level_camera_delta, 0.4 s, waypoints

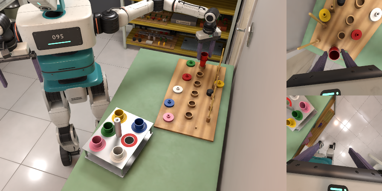R -489 739 805, 0 100 0, -98 0 -21, 128. L 342 960 1247, 0 100 0, -95 0 -31, 60. Base. Camera 1055, -1 72 70, 100 1 0

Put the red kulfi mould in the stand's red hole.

L500500500500500500480 B500500500
